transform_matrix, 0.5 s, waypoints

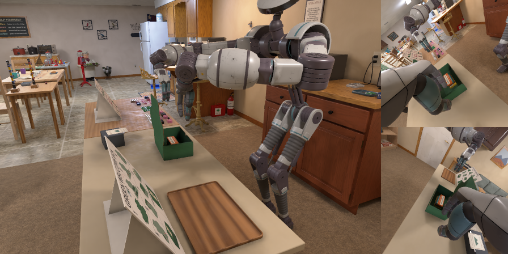R 710 -229 237, 1 0 -100, 16 99 0, 34, tips 22 31 153, 29 86 154, 6 86 155. L 753 221 257, 3 -1 -100, 14 99 0, 36, tips 22 -29 153, 29 -86 154, 6 -86 154. Base. Camera 1126 1207 586, -35 -87 -35, -93 38 -2
right matrix: -0.987 0.162 0.006 0.710 0.162 0.987 -0.001 -0.229 -0.006 0.000 -1.000 0.237; gripper: 0.034; thumb: 0.022 0.031 0.153; index: 0.029 0.086 0.154; middle: 0.006 0.086 0.155
left matrix: -0.989 0.145 0.030 0.753 0.145 0.989 -0.006 0.221 -0.030 -0.001 -1.000 0.257; gripper: 0.036; thumb: 0.022 -0.029 0.153; index: 0.029 -0.086 0.154; middle: 0.006 -0.086 0.154
base: 0.000 0.000 0.000

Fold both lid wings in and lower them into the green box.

right matrix: -0.987 0.162 0.005 0.711 0.162 0.987 0.000 -0.230 -0.005 0.001 -1.000 0.237; thumb: 0.022 0.031 0.154; middle: 0.006 0.086 0.154
left matrix: -0.732 0.673 0.104 0.804 0.675 0.737 -0.022 0.201 -0.092 0.054 -0.994 0.258; thumb: 0.022 -0.030 0.153
